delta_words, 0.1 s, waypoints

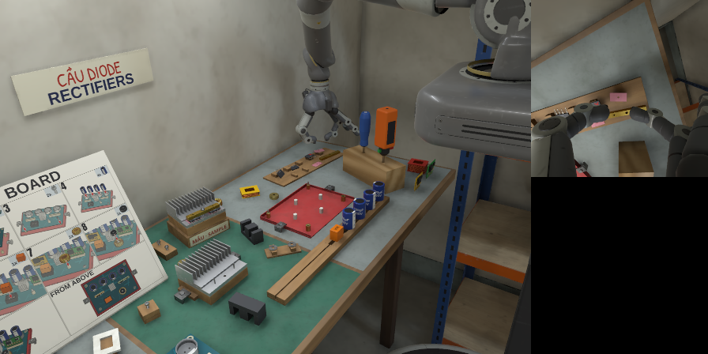R 149 513 1287, 0 100 0, 93 0 37, 30, tips 0 -28 158, 30 125 156, 0 26 161, -30 125 156. Base. Camera 570, -3 44 90, 100 7 0

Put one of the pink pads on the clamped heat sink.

R down 1 ccw 1 close 1t500500500i500499500m500500500r500499500 B500500500
